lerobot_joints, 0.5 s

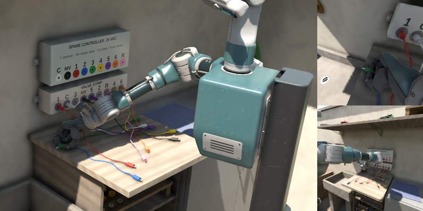R joints 76 42 -109 84 33 -29 109, 660 -132 -5, 14 44 -88, 95 -31 0, 1, tips 19 36 104, 19 59 106, 7 44 63, -10 42 57, -22 42 51. Torso joints 727. Base. Camera -255 1251 864, 35 -86 -38, -91 -41 9
{"j1.pos": 76.3, "j2.pos": 42.3, "j3.pos": -109.1, "j4.pos": 83.5, "j5.pos": 33.1, "j6.pos": -29.3, "j7.pos": 109.1, "grip.pos": 1, "thumb_x.pos": 18.6, "thumb_y.pos": 35.6, "thumb_z.pos": 104.5, "index_x.pos": 19.5, "index_y.pos": 58.7, "index_z.pos": 106.1, "middle_x.pos": 6.7, "middle_y.pos": 44.4, "middle_z.pos": 63.5, "ring_x.pos": -9.8, "ring_y.pos": 42.4, "ring_z.pos": 56.6, "little_x.pos": -21.9, "little_y.pos": 41.5, "little_z.pos": 51.3, "t1.pos": 727.3, "forward.pos": 0.0, "left.pos": 0.0, "turn_left.pos": 0.0}

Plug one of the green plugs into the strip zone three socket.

{"j1.pos": 79.6, "j2.pos": 35.3, "j3.pos": -109.6, "j4.pos": 82.9, "j5.pos": 35.9, "j6.pos": -34.7, "j7.pos": 111.2, "grip.pos": 0, "thumb_x.pos": 18.7, "thumb_y.pos": 46.2, "thumb_z.pos": 101.0, "index_x.pos": 20.4, "index_y.pos": 48.6, "index_z.pos": 102.7, "middle_x.pos": 6.6, "middle_y.pos": 45.2, "middle_z.pos": 61.5, "ring_x.pos": -10.8, "ring_y.pos": 44.2, "ring_z.pos": 54.8, "little_x.pos": -21.9, "little_y.pos": 42.6, "little_z.pos": 50.3, "t1.pos": 728.9, "forward.pos": 0.2, "left.pos": 0.0, "turn_left.pos": 0.0}
